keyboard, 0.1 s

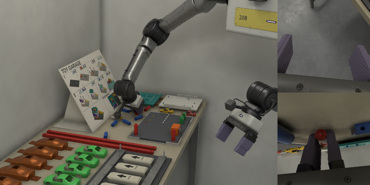R 9 701 1861, 37 77 53, -82 -1 58, 14. L 292 543 1170, -53 82 -21, -36 0 93, 94. Base. Camera 724, 1 31 95, 100 -2 0

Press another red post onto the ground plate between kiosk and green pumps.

R> x14
